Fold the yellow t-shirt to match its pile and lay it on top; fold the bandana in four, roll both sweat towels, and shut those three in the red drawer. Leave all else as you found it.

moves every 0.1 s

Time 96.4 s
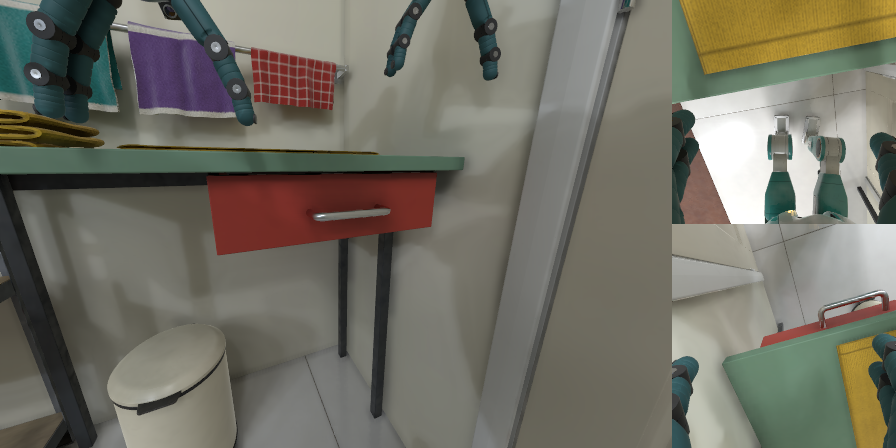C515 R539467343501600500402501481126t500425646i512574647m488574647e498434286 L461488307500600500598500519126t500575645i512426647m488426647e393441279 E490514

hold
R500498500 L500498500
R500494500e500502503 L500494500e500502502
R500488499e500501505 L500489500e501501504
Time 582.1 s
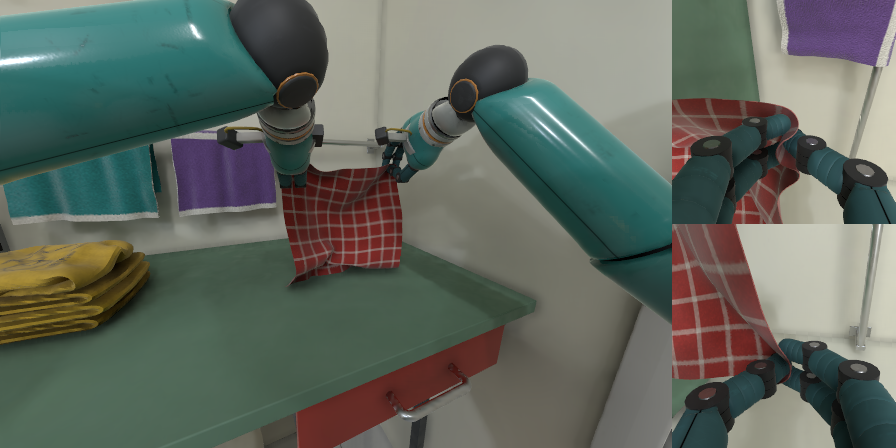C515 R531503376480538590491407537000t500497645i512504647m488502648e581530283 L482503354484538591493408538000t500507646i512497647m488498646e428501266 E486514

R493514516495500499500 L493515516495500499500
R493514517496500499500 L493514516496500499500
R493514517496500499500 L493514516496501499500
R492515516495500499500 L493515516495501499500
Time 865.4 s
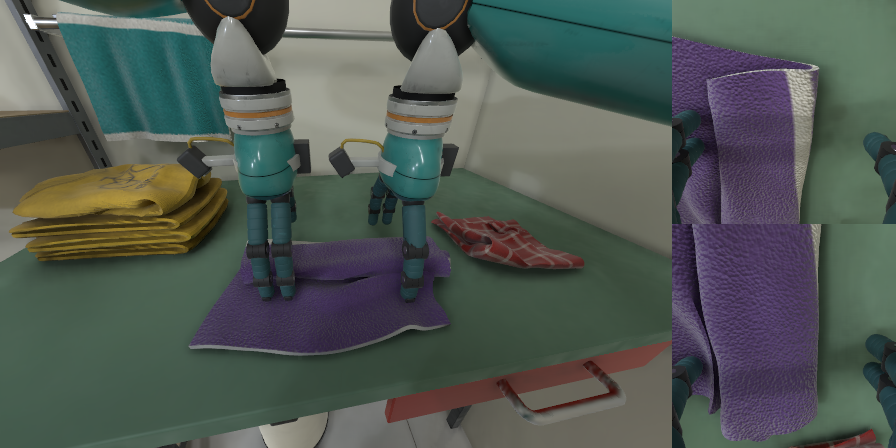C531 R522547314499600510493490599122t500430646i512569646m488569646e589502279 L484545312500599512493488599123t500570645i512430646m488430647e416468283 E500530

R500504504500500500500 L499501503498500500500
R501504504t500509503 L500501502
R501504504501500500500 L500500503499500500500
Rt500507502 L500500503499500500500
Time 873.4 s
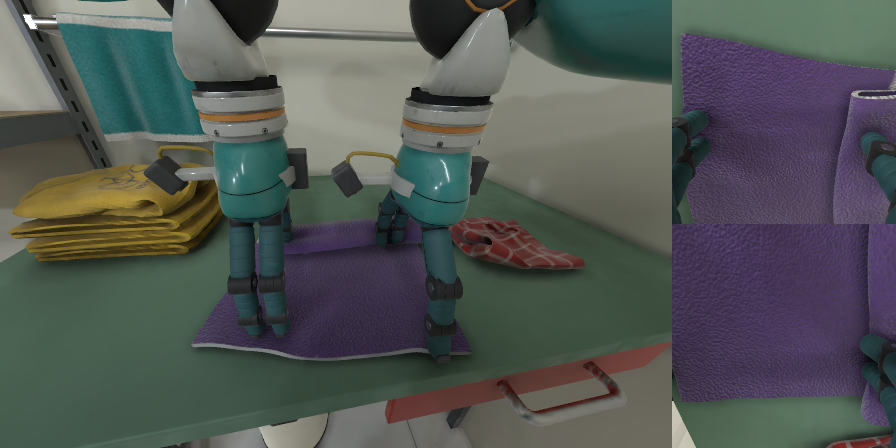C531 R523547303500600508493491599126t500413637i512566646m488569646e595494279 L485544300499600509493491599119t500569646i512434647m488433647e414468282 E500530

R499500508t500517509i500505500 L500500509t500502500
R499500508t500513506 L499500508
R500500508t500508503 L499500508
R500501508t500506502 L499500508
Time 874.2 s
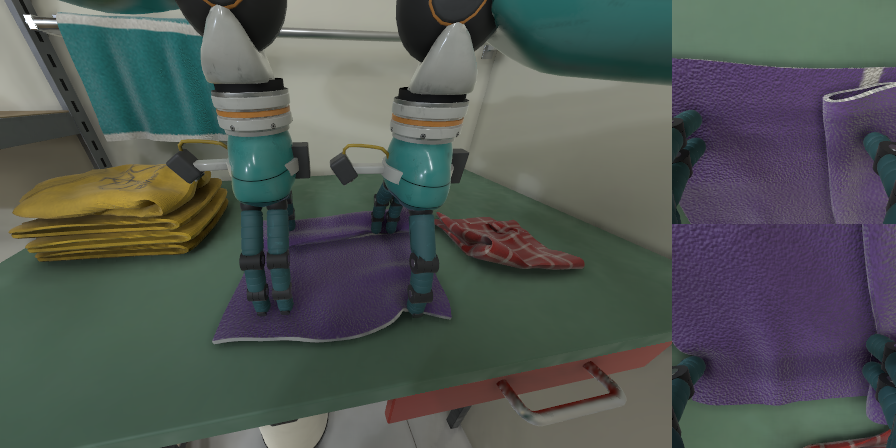C531 R522547309500600508493492599121t500431645i512569646m488569647e593493281 L484545307499600508493492599122t500570646i512431647m488431647e415468283 E500530

R500501502t500502501
hold
hold
L499500501
Rt500501501
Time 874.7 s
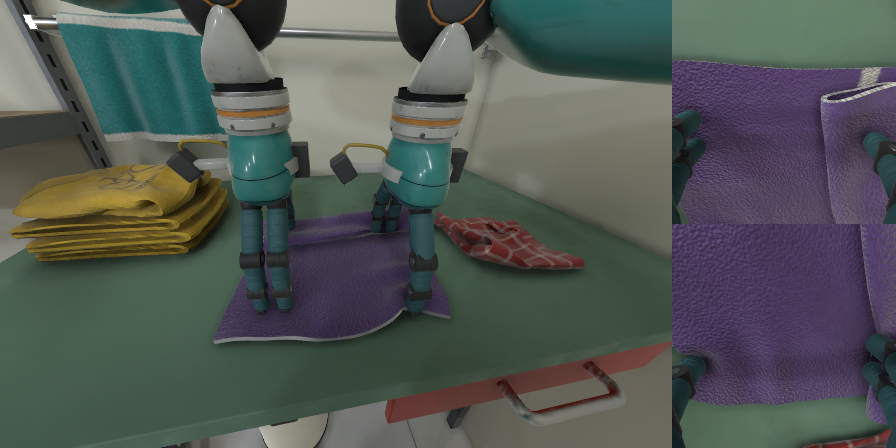C531 R522547310500600508493492599121t500431646i512569646m488569647e593493281 L484544307499600509493491599122t500570646i512431647m488431647e415468283 E500530

hold
Ri500500501
R500500500t500504500i500495501m500496500 L500499500t500495500i500504500m500504500
R500496500t500511499i500488500m500489500 L500494500t500487500i500512500m500512500e501493501
R500491500m500489499 L500488500i500512500
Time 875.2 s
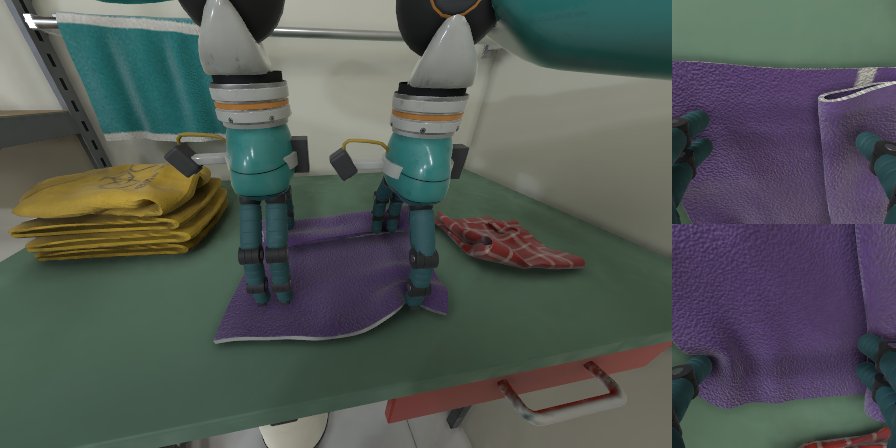C531 R522545310500600508493492599106t500438646i512560647m488561647e593492281 L484542307499600509493491599105t500561646i512439647m488439647e415467283 E500530

R501486500t500508499i500490499m500489499 L500485500t500492500i500512500m500511500
R500483500t500505500i500489500m500489500 L501483500t500495500i500512500m500511500
R500483500t500505500i500489500m500487500 L501483500t500496500i500512500m500511500
R500484500t500506500i500488500m500487500 L500485500t500495500i500512500m500511500
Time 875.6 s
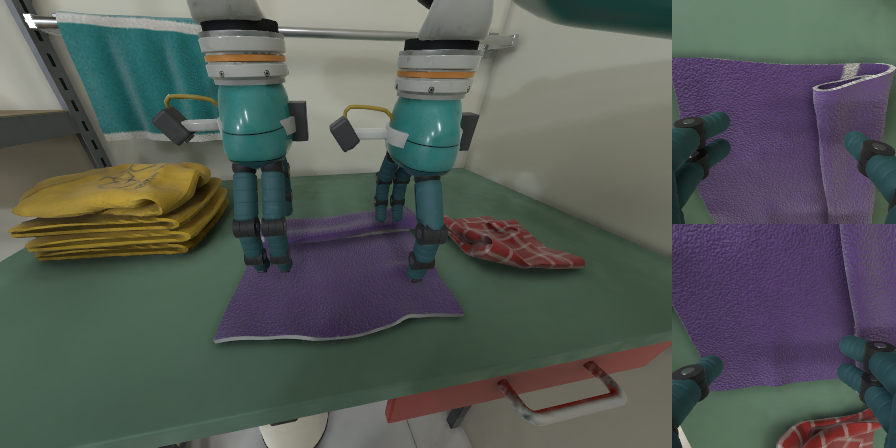C531 R522538310499600509493491599085t500445646i512548647m488547646e593489282 L484535307499600509493491599084t500554646i512454647m488452647e415463283 E500530

R500491501t500508500i500489500m500488500 L499490500t500493500i500512500m500511500
R500497502t500509500i500488500m500488500 Lt500491500i500512500m500512500
R500500502t500509500i500488500m500488500e500496501 Lt500491500i500512500m500512500
R499500503t500509500i500488500m500488500 Lt500491500i500512500m500512500
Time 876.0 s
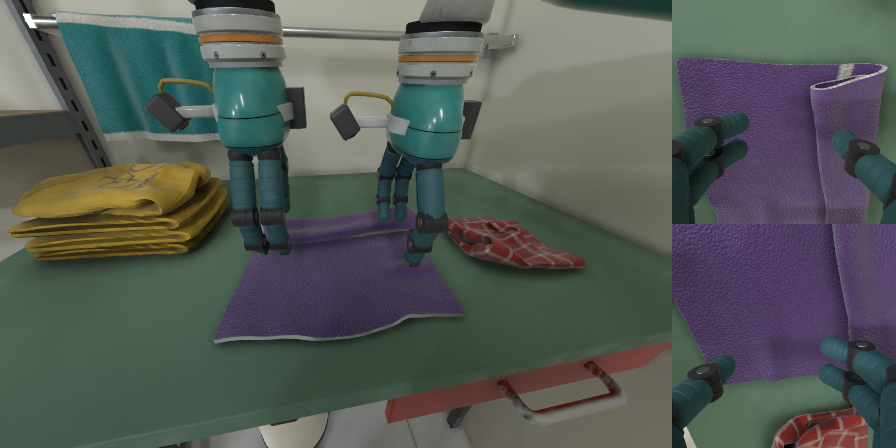C531 R522536310499600509493491599060t500456646i512534647m488532647e593487283 L484533307499600509493491599060t500544646i512468647m488466647e414461282 E500530

R499500503t500509500i500488500m500488500 L501500499t500492500i500512500m500512500
R500501502t500511500i500488500m500488500 Lt500489500i500512500m500513500
R500500502t500512500i500487500m500488500 Lt500488500i500512500m500513500
R500500502t500512500i500493500m500495500 Lt500487500i500505500m500507500
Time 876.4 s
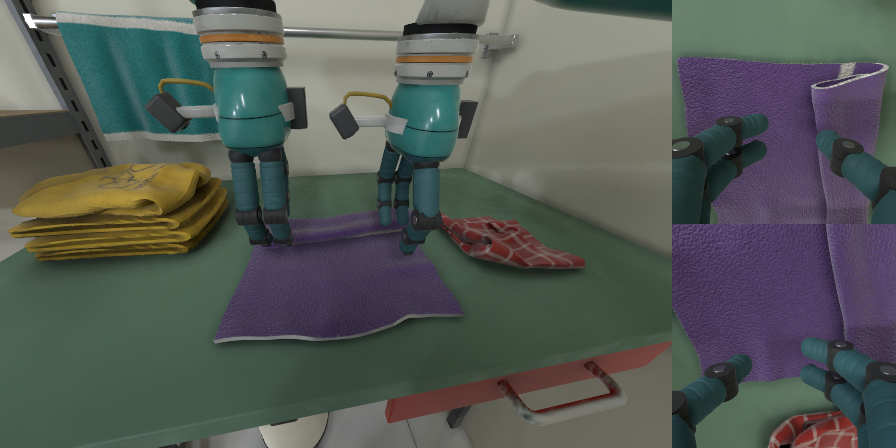C531 R522537312499600509493491599033t500469646i512519647m488518647e592487283 L484533307499600509493491599033t500531646i512482647m488481647e414461282 E500530

R500500502t500512500i500494500m500495500 L500501499t500487500i500506500m500506500
R500500503t500512500i500496500m500496500 Lt500487500m500504500
R500500503t500502499i500497499m500498499 Lt500497499i500503499m500504499
R500500502t500505498i500494498m500494498 Lt500495498i500506498m500506498
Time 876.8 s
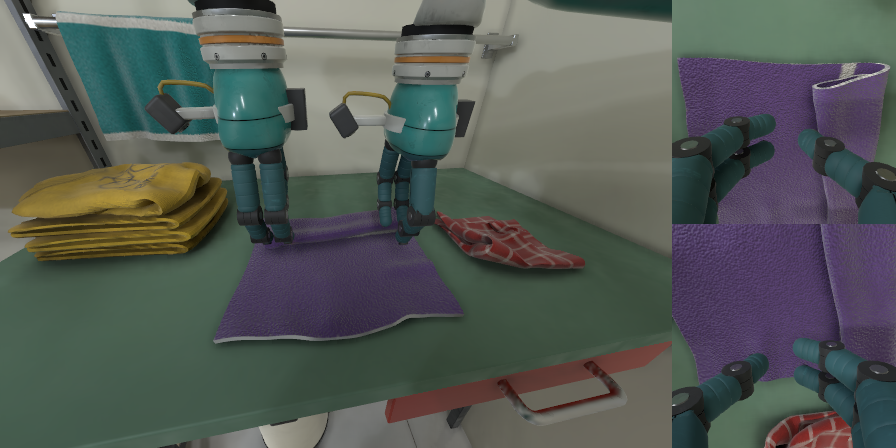C531 R522537313499600509493491599018t500479645i512514646m488515646e592487283 L484534306499600509493491599017t500520646i512486646m488486647e414461282 E500530

R500500502t500503500i500499500m500501500 Lt500497499i500501499m500501499
R500500503t500505500i500498500m500498500 Lt500493498i500503499m500503499
R499500503t500507498i500496499m500496499 L500500499t500491498i500504499m500505499
R499500502t500502501i500501501m500500501 Lt500491497i500506498m500506498
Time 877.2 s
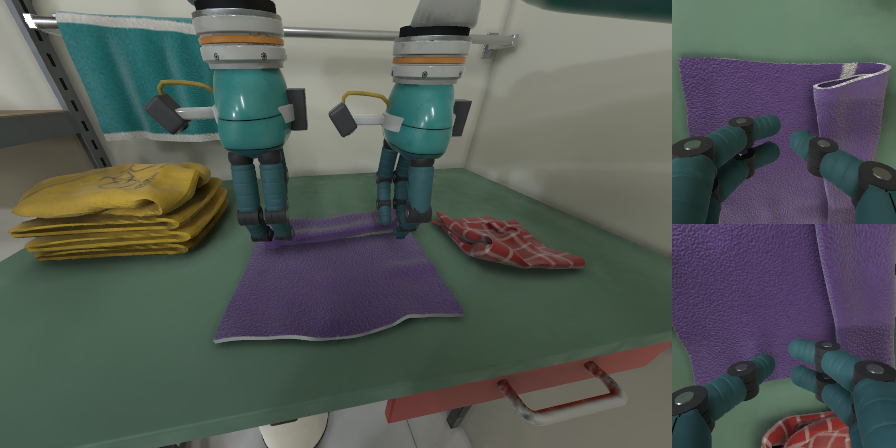C531 R522536314499600509493491599008t500486644i512511646m488511645e591487283 L484534306499600509493491599004t500511643i512490645m488491645e414461282 E500530

R500500502t500501500i500500499m500500501 Lt500502502i500497501m500496501
R501500503t500499501i500503501m500503501 Lm500494502
R500500503
R500500502 L500500499
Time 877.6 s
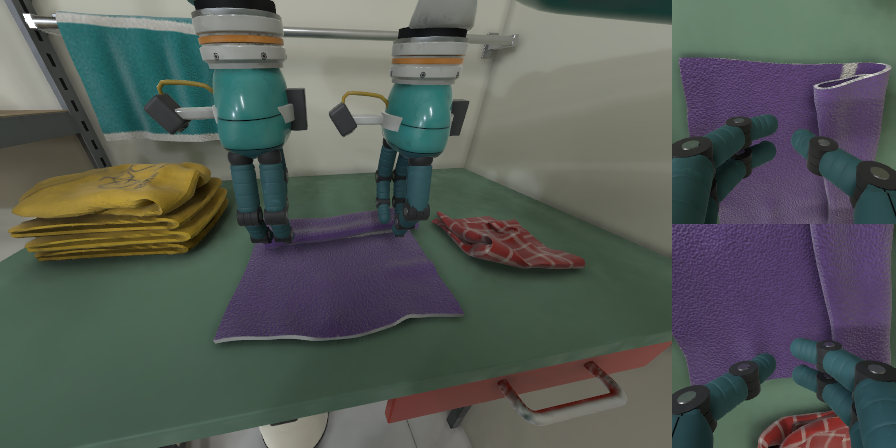C531 R522537315499600509493491599011t500485645i512513647m488514647e591487283 L484534306499600509493491599011t500515645i512487646m488486647e414461282 E500530

R500500502
R500501503
R499503502 L500503501
R500505501 L500505501
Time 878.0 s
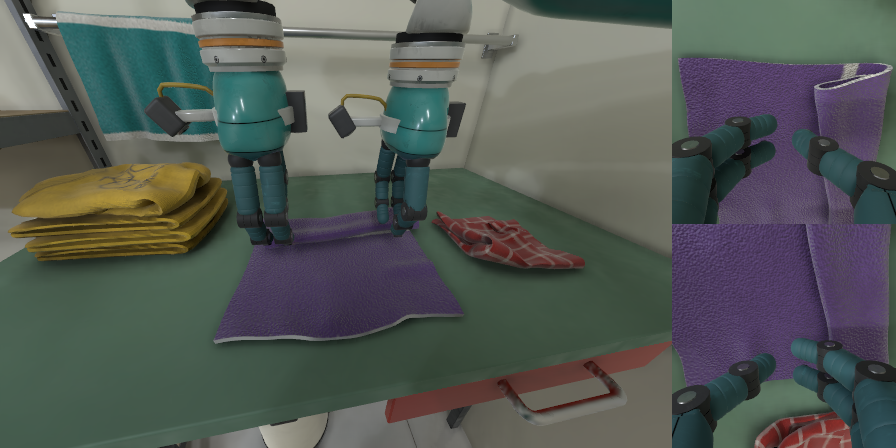C531 R522537316499600509493491599012t500485645i512514647m488514647e591487283 L484535306499600509493491599011t500515646i512487646m488486647e414462282 E500530

R500506501 L500507501
R500506502 L500506501
R500507501 L500506501
R500507501 L500506501
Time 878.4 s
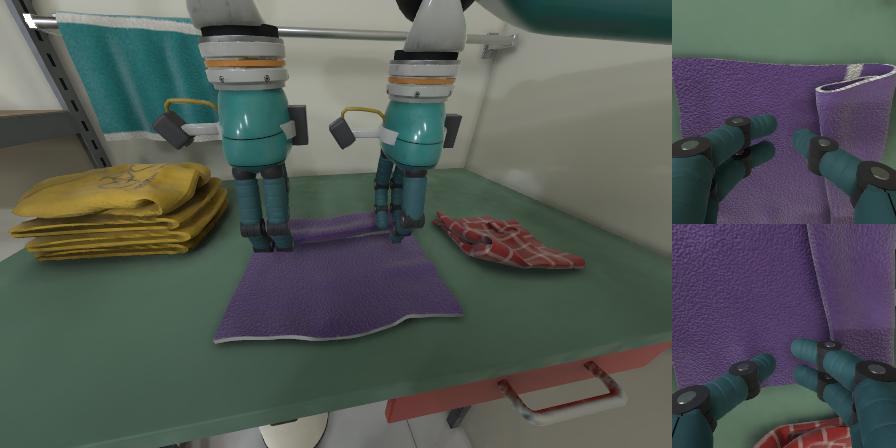C531 R522540316500600509494491599012t500485645i512514647m488514647e590488283 L484537307499600508493492599011t500515646i512487646m488486647e414463283 E500530

R500506501 L500507501
R499506501 L499507501
R499508501 L499508501
R500510500 L500510500
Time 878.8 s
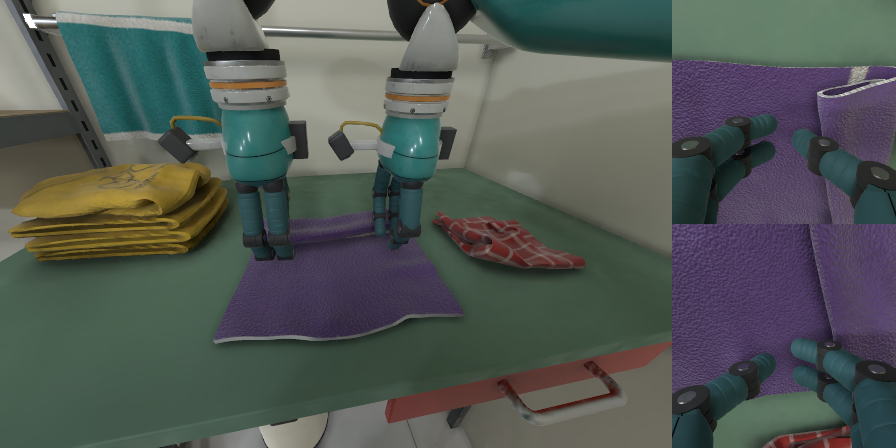C531 R521543317500600509493491599012t500485645i512514647m488514647e590490283 L484541307499600508493492599011t500515646i512487646m488486647e415465283 E500530

R500510500 L501510500
R500510500 L501510500
R500509500 L500509500
R500507500 L499508499
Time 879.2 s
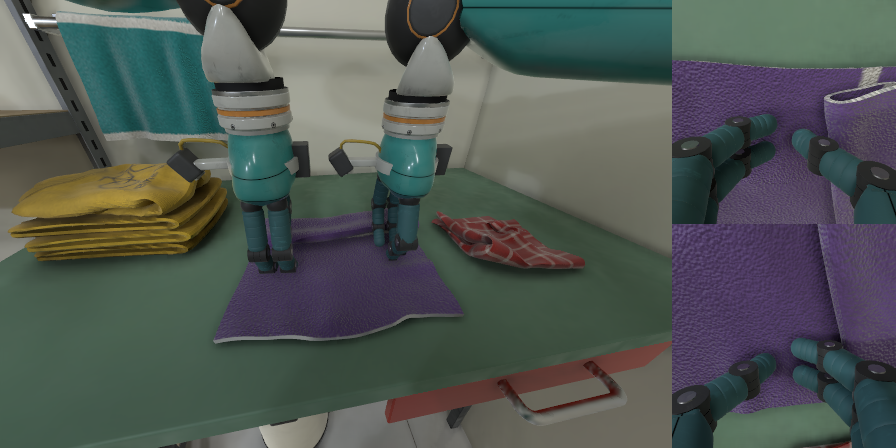C531 R521548317500600509493491599012t500485645i512514647m488514647e590492282 L484545307499600508493492599011t500515646i512487646m488486647e415468283 E500530

L500504500
hold
Rt500499501
hold
Rt500494501i500505500m500504500 Lt500504500i500495501m500496500
R500501504499500500500t500484501i500513500m500513500 L499499504499500500500t500513500i500487501m500487500
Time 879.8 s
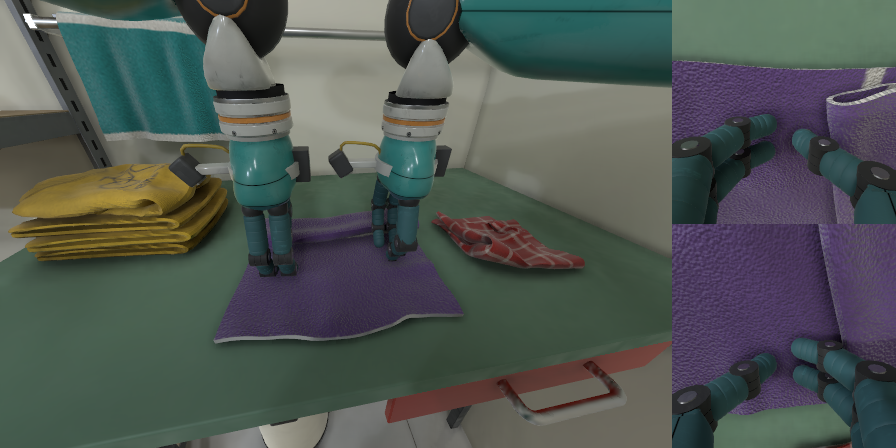C531 R521548317500600509493491599012t500485645i512514647m488515647e590492282 L484546307499600508493492599013t500516646i512486646m488485647e415469283 E500530

R500500508t500472500i500521500m500520500 L499498508t500520500i500479500m500480500
R500500510499500500500t500462498i500524500m500524500 L500498511499500500500t500525500i500477500m500476500
R499500511499500500500t500457495i500527500m500527500 L500498511499500500500t500526500i500473500m500473500
R499500511499500500500t500458492i500528500m500528500 L499498512499500500500t500524500i500472500m500472500
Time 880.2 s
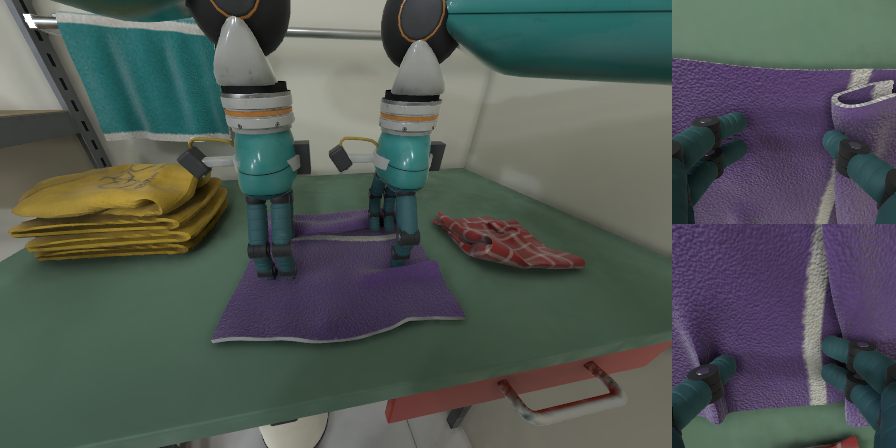C531 R521547321500600507494493600076t500448644i512540647m488541647e588491283 L484545311499600507493493600066t500543646i512460647m488459647e416469283 E500530

R499499511t500458489i500524500m500524500 L499499512t500527499i500472499m500472499
R499499511t500472491i500518499m500517499 L500500510t500517500i500481499m500481499
R499499511t500499503i500513499m500511499 L499501510t500510499e504497501
R499500510t500515509i500506499 L499501510t500506500
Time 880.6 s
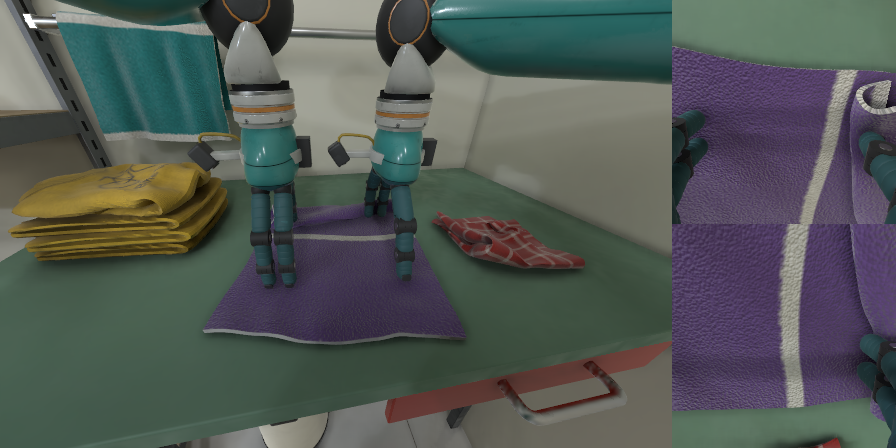C531 R521547325500600506494494600126t500410636i512567647m488566647e585491284 L484545316499600506493494600118t500567646i512433647m488432647e418468284 E500530

R500500510t500517510 L499500510t500503500
R500501510t500512505 L500501509i500499500
R499501509t500507502 L500501509
R500501506t500506501 L500501506
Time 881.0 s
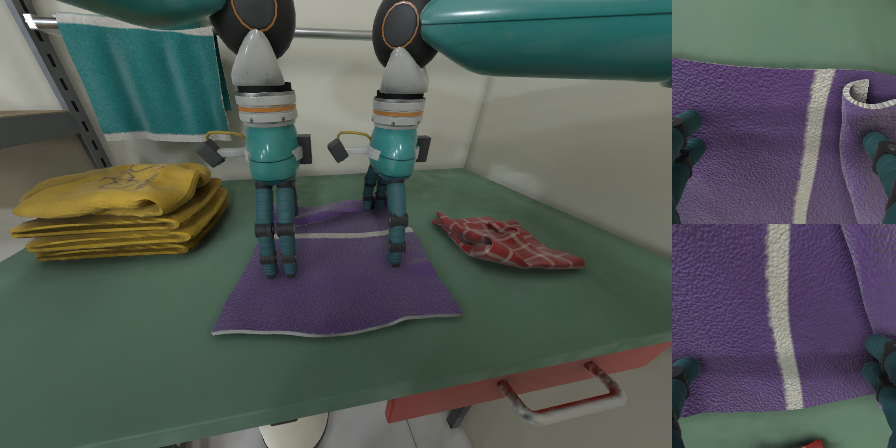C531 R521547330499600506494494600124t500427645i512569647m488569647e583490285 L483545320500600506493494600122t500570646i512431647m488432647e419469284 E500530

R500501502t500505501
hold
Rt500503501
hold
Rt500502501
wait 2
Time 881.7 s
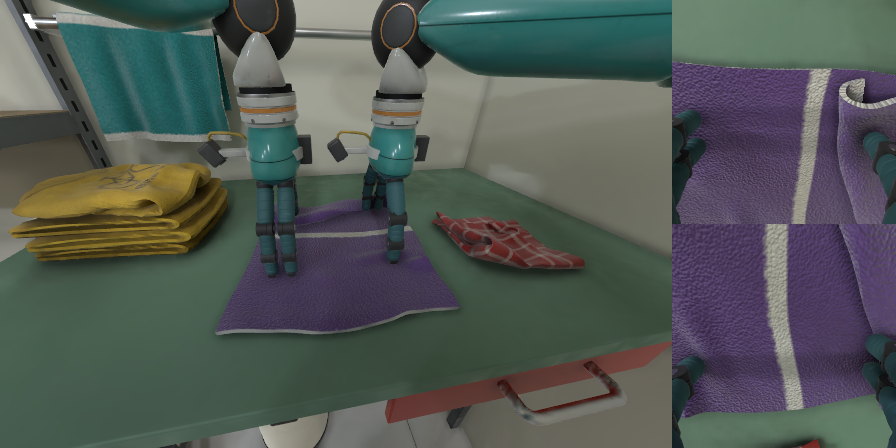C531 R521547330500600506493494600121t500430645i512569647m488569647e583490285 L483545320500600506493494600122t500570646i512431647m488432647e419469284 E500530

R500495500t500510500i500491500m500492500 L500493500t500491500i500508500m500508500
R500488500501500500500t500512500i500488500m500488500 L500486500501500500500t500488500i500512500m500512500
R500484500t500510500i500488500m500488500 L500482500t500489500i500511500m500511500
R500483500t500506500i500488500m500489500 L500483500t500493500i500511500m500511500
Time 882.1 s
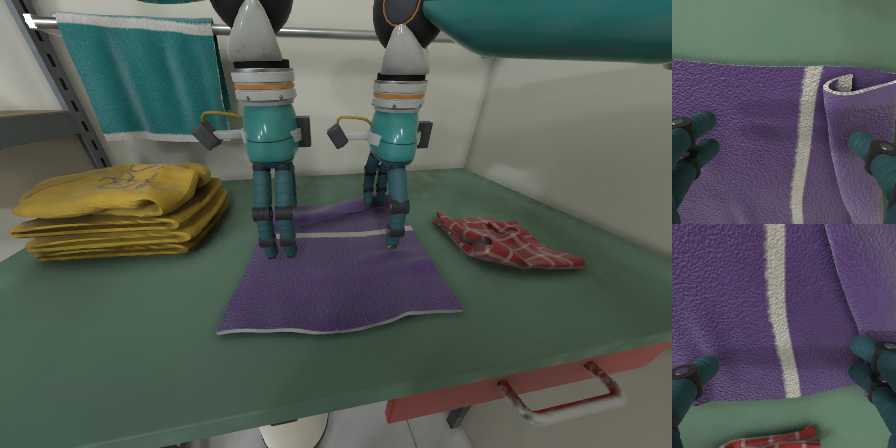C531 R521542330499600507493493600097t500442646i512556647m488556647e583488285 L483539320500600507493493600098t500558646i512443647m488443647e418466284 E500530

R500483500t500505500i500488500m500488500 L500483500i500512500m500512500
R500484500t500505500i500488500m500488500 L500484500t500496499i500511500m500511500
R500490503t500506500i500488500m500488500 L500490502t500494499i500511500m500511500
R500496505501500500500t500508500i500488500m500488500 L500497504t500492500i500512500m500512500
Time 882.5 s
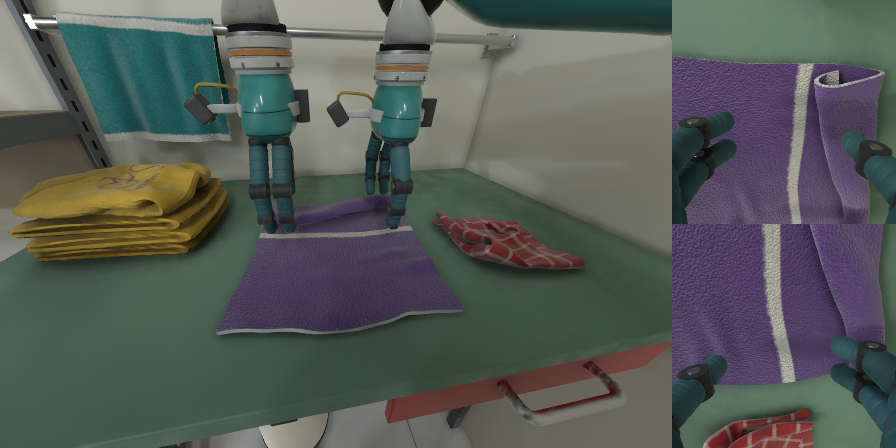C531 R521537331499600507494493600076t500449646i512541647m488542647e583485286 L483534321500600507493493600078t500552645i512457647m488457647e418463284 E500530

R500500505t500509500i500488500m500488500 L499500505t500491500i500512500m500512500
R500500506t500509500i500488500m500488500 L499500505501500500500t500491500i500512500m500512500
R500500506t500509500i500488500m500488500 L500500505t500491500i500512500m500512500
R499499506501500500500t500511500i500489500m500488500 L500500505t500491500i500512500m500512500
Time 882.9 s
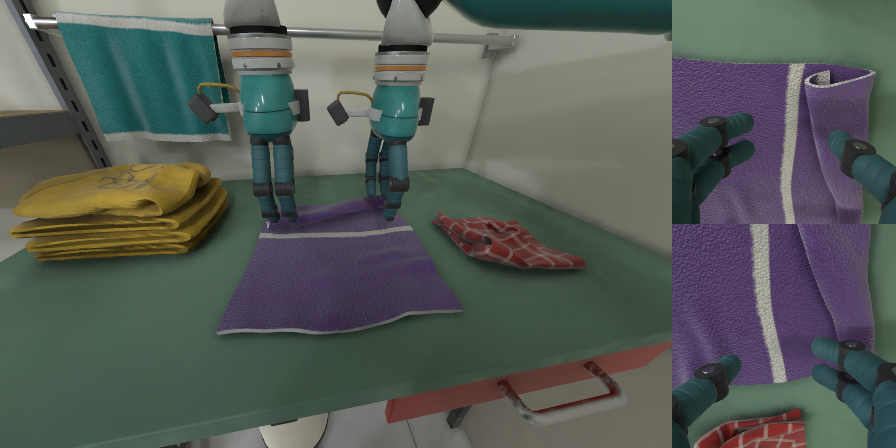C531 R521536333499600508493492599050t500460646i512527647m488527647e582485286 L483534323500600508493492599052t500541646i512471647m488472647e418463284 E500530

R499499506t500512500i500495500m500495500 L500500505t500488500i500506500m500506500
R500500506t500512500i500496500m500495500 L500499505t500488500i500506500m500505500
R500500505t500512500 L499499505501500500500t500488500
R499500505501500500500t500503499i500495499m500495499 L499499505t500498499i500503499m500503499
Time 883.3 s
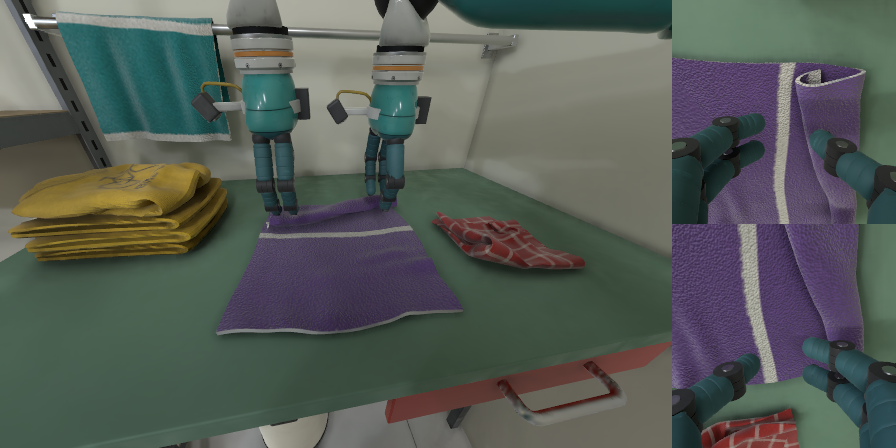C531 R520536336499600508493492599030t500475646i512522647m488521647e581484287 L483533325500600509493491599031t500527646i512478647m488478647e419463284 E500530

R499499506t500503500i500499500m500499500 L500500505t500496499i500505499m500506499
R500499506t500504499i500498499m500498499 L500500505t500499500i500501500m500501500
R500500506t500508498i500496499m500496499 L500500505501500500500t500494499i500503499m500502499
R499500506501500500500t500502500i500501500m500501500 L500500505t500491498i500505499m500505499
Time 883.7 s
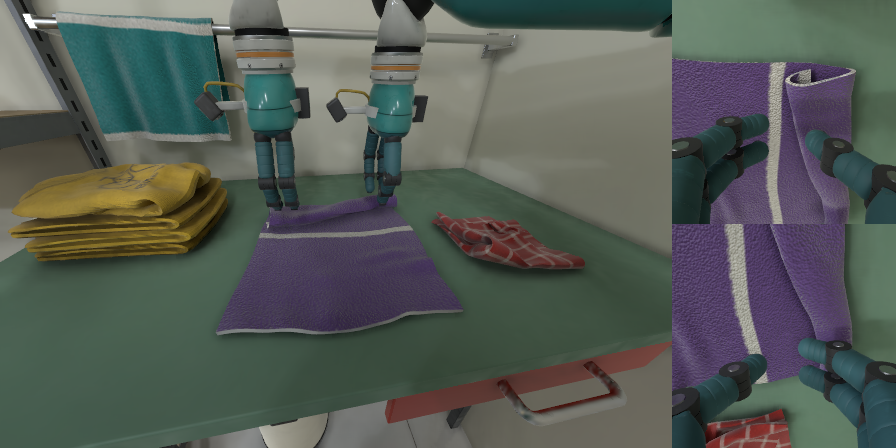C531 R520536338499600509493491599021t500480644i512518646m488518646e579484287 L483533328500600509493491599025t500523645i512481646m488481646e420464284 E500530

R499500505 L500500505t500501500i500499500m500499500
R500500505 L500499505t500500501i500497501m500497501
R500500506 L500499505i500496501
R500499506 L500500505501500500500
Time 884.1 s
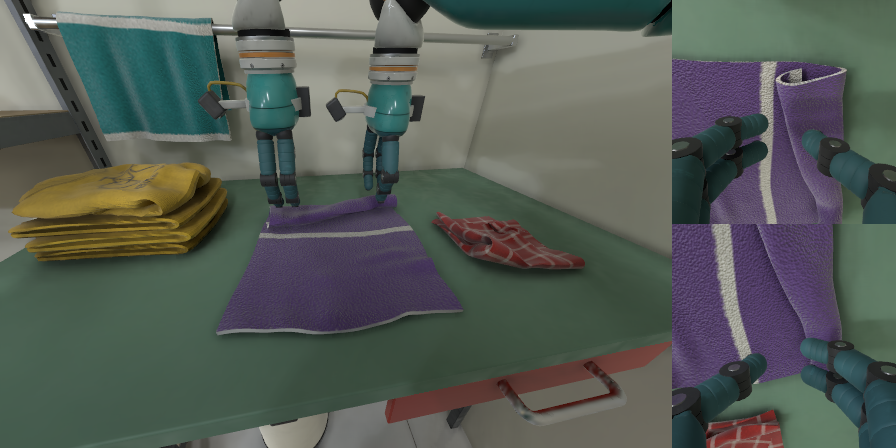C531 R520536341499600510493490599025t500478645i512520646m488520646e578483288 L483533330500600510494490599025t500522645i512480646m488480646e421464285 E500530

R499499505501500500500e499495501 L499500504
R499500504 L499501503
R500501503501500500500 L500501503501500500500
R500501503 L500501503
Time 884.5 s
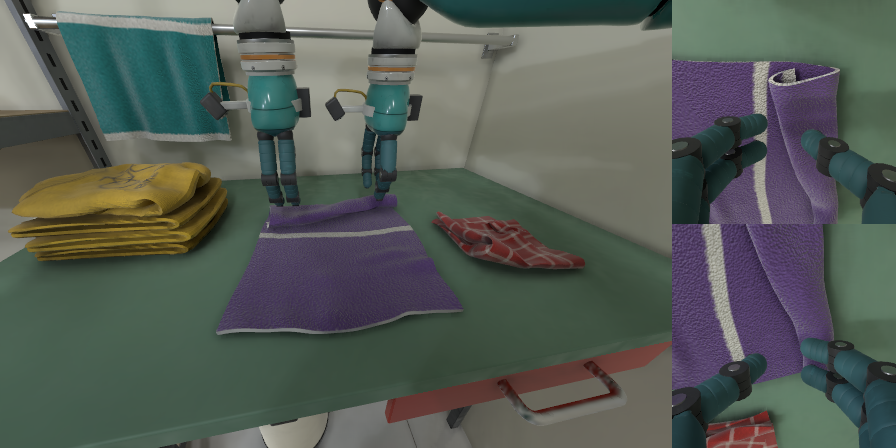C531 R520536343499599511493489599025t500478645i512521646m488520646e577482288 L483533331500599511494489599025t500522645i512480646m488480647e421464285 E500530

R500501503501500500500 L500501503501500500500
R500501503 L500501502
R500501503501500500500 L500501502501500500500
R500501503 L500500502
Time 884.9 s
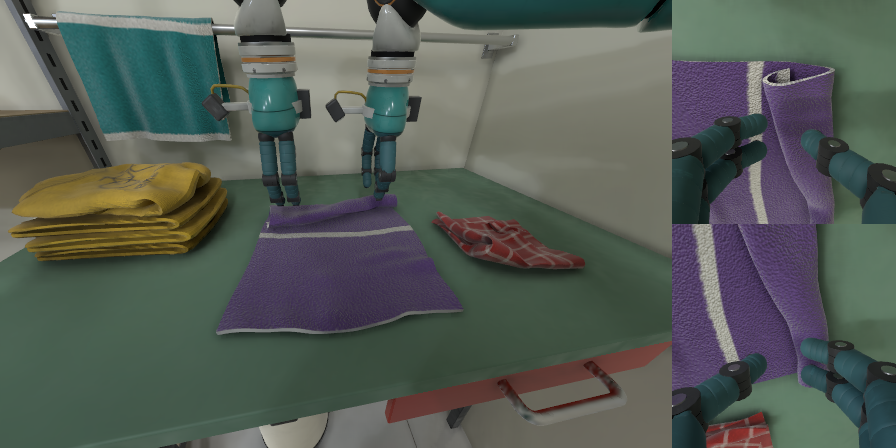C531 R520536344499599512493488599025t500478645i512521646m488520646e576482288 L483533332500599512494488599025t500522645i512480646m488480647e421464285 E500530

R500501504 L500501502
R500501504501500500500 L500501503501500501500
R499500503 L499501503
R499500503501500500500 L500500502501500500500
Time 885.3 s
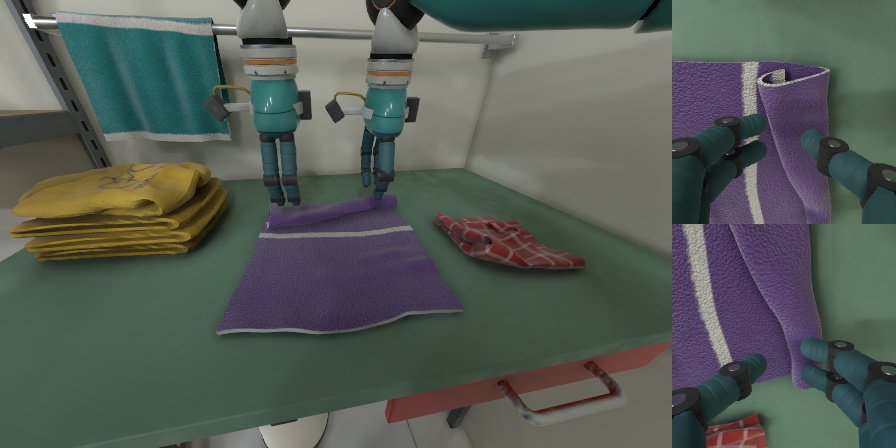C531 R520536346499599513493487599025t500478645i512521646m488520646e576482288 L482534334499599513494487599025t500522645i512480646m488480647e422464285 E500530

R500500502 L500500502
hold
L500500500
hold
L500501499t500496500i500504500m500504500
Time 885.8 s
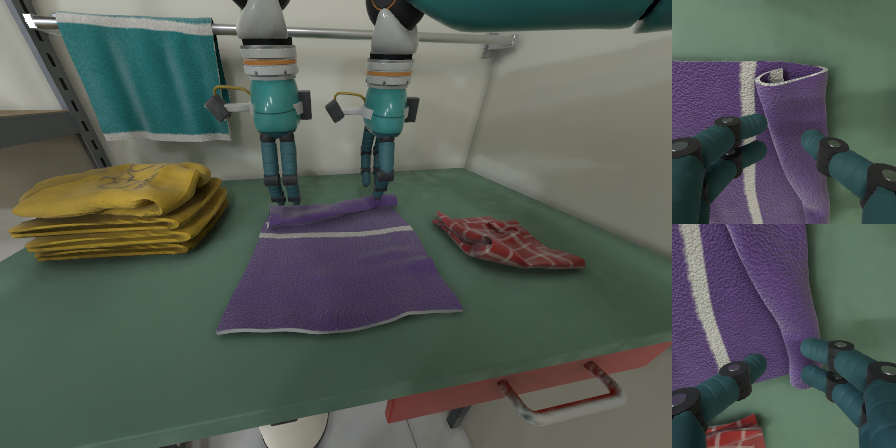C531 R520537346499599514493486599025t500478645i512521646m488520646e575482288 L482534334499599514494486599025t500522645i512480646m488480647e422464285 E500530

L500502494499500500500i500505500m500505500e499497499
L500504489498500500500t500495500i500505500m500505500
L501504487498500500500t500499500i500501500m500501500
L501505486497499500500t500495499i500503499m500503499
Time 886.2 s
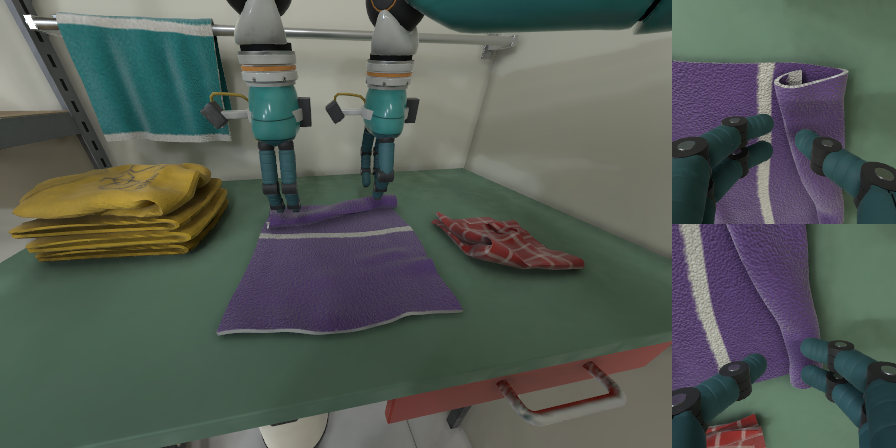C531 R520537346499599514493486599025t500478645i512521646m488520646e575482288 L483536329499599511493489599016t500517645i512484646m488484647e421464285 E500530

L500504487t500499500i500501500m500501500
L500505488498500500500t500495499i500504499m500504499
R500500500 L501509490498501500500t500500501i500501501m500501501
L501512493498500499500t500498500i500502500m500502500
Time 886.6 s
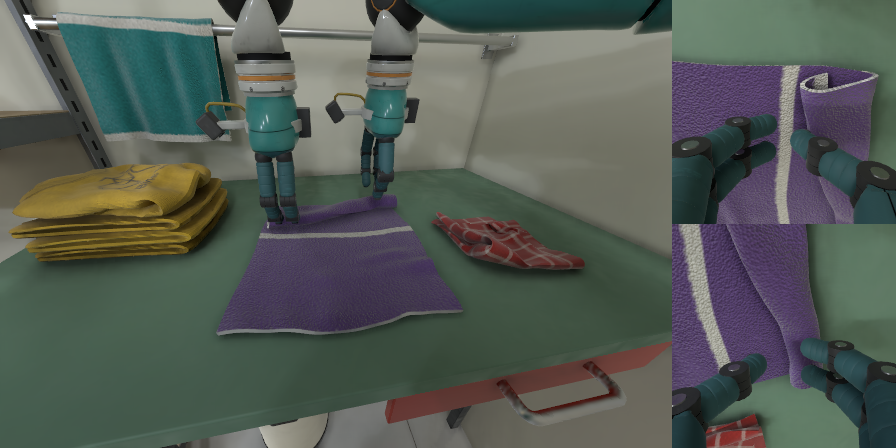C531 R520537346499599514493486599025t500478645i512521646m488520646e575482288 L483539324499600508493492599010t500514645i512487646m488487647e420466284 E500530

L501514495498500499500t500502501i500499501m500499501
L500513496498500500500t500501500m500499500
L500513498i500499500
L500512499
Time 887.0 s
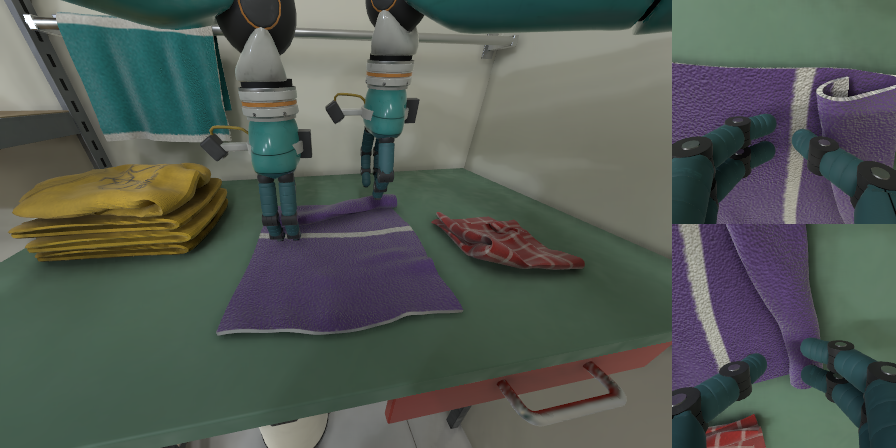C531 R520537346499599514493486599025t500478645i512521646m488520646e575482288 L483545323499600506493494600012t500515645i512486647m488486647e420469284 E500530

L500508500
hold
hold
hold
L500500504499500500500t500509500i500492500m500492500
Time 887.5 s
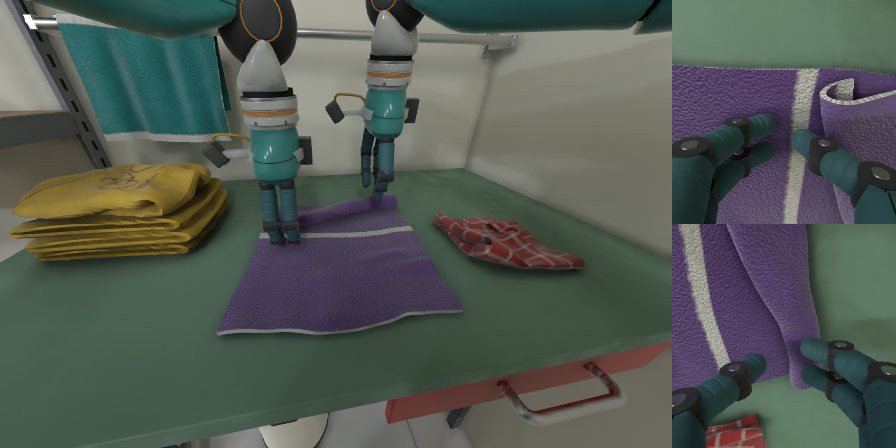C531 R520537346499599514493486599025t500478645i512521646m488520646e575482288 L483546323499600506493494600012t500515645i512486647m488486647e420470285 E500530

L499500508t500517500i500483500m500483500
L499500510t500524500i500478500m500478500
L500500510t500526500i500474500m500474500
L500499510499500500500t500519500i500479500m500480500
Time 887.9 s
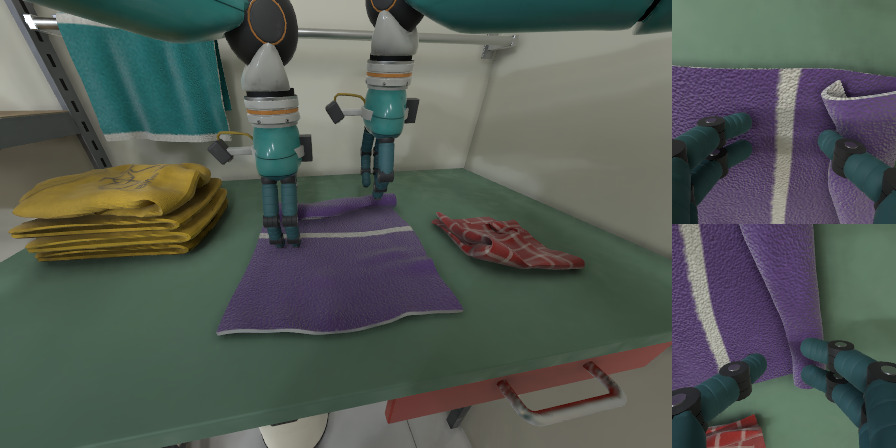C531 R520537346499599514493486599025t500478645i512521646m488520646e575482288 L483546327500600505493495600058t500539646i512464647m488464647e422471285 E500530

L499499510t500511500
L499500510
L500500509
L500500506
